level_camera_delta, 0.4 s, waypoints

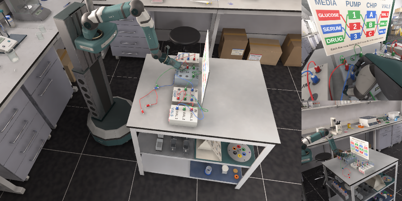R 194 1089 1265, 57 69 44, 61 0 -80, 13, tips 17 27 106, 17 67 107, 6 43 75. Base. Camera 1173, -4 76 65, 100 5 0

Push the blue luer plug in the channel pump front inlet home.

R500500500500500500492t501505500i501492500m500500500 B500500500
